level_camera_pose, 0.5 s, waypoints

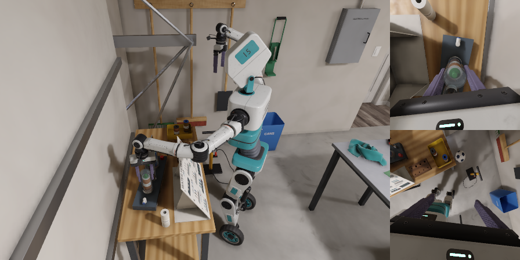R 172 564 1575, 0 100 0, 45 0 89, 128. L -269 959 902, 0 100 0, -97 0 -24, 59. Base. Camera 1105, 0 57 82, 100 -1 0
R543641644500600500545500589128 L433740475500600500403500476059 B500500500

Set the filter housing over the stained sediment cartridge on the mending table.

L433739476500600500415500448047
